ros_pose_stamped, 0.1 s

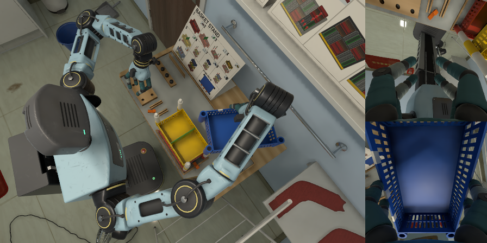R 550 -148 435, 0 0 -100, -27 -96 0, 112, tips 19 -76 124, 19 76 125, -19 76 125, -19 -76 125. L 276 201 289, -35 -17 -92, 43 -90 1, 32, tips 19 24 131, 19 -24 131, -19 -24 131, -19 24 131. Base. Camera 271 -231 1066, 16 27 -95, 92 -39 4
right_pose: {position: {x: 0.5497, y: -0.1482, z: 0.4348}, orientation: {x: 0.990, y: -0.138, z: 0.000, w: 0.002}}
right_gripper: {position: 0.1117}
right_thumb: {thumb_x: 0.0186, thumb_y: -0.0760, thumb_z: 0.1243}
right_index: {index_x: 0.0186, index_y: 0.0760, index_z: 0.1246}
right_middle: {middle_x: -0.0186, middle_y: 0.0761, middle_z: 0.1248}
right_ring: {ring_x: -0.0186, ring_y: -0.0762, ring_z: 0.1246}
left_pose: {position: {x: 0.2759, y: 0.2014, z: 0.2887}, orientation: {x: 0.957, y: 0.214, z: -0.191, w: 0.047}}
left_gripper: {position: 0.0320}
left_thumb: {thumb_x: 0.0188, thumb_y: 0.0239, thumb_z: 0.1310}
left_index: {index_x: 0.0186, index_y: -0.0244, index_z: 0.1312}
left_middle: {middle_x: -0.0186, middle_y: -0.0235, middle_z: 0.1310}
left_ring: {ring_x: -0.0186, ring_y: 0.0237, ring_z: 0.1309}
base: {forward: 0.0000, left: 0.0000, turn_left: 0.000}

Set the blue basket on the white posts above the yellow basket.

right_pose: {position: {x: 0.5351, y: -0.1398, z: 0.4451}, orientation: {x: 0.999, y: -0.040, z: -0.003, w: -0.002}}
right_thumb: {thumb_x: 0.0186, thumb_y: -0.0504, thumb_z: 0.1329}
right_index: {index_x: 0.0186, index_y: 0.0345, index_z: 0.1340}
right_middle: {middle_x: -0.0186, middle_y: 0.0347, middle_z: 0.1341}
right_ring: {ring_x: -0.0186, ring_y: -0.0347, ring_z: 0.1343}
left_pose: {position: {x: 0.2758, y: 0.2014, z: 0.2887}, orientation: {x: 0.957, y: 0.214, z: -0.191, w: 0.047}}
left_gripper: {position: 0.0318}
left_thumb: {thumb_x: 0.0188, thumb_y: 0.0238, thumb_z: 0.1310}
left_index: {index_x: 0.0186, index_y: -0.0241, index_z: 0.1311}
left_middle: {middle_x: -0.0186, middle_y: -0.0231, middle_z: 0.1310}
left_ring: {ring_x: -0.0186, ring_y: 0.0239, ring_z: 0.1306}
base: {forward: -0.0001, left: 0.0000, turn_left: 0.000}
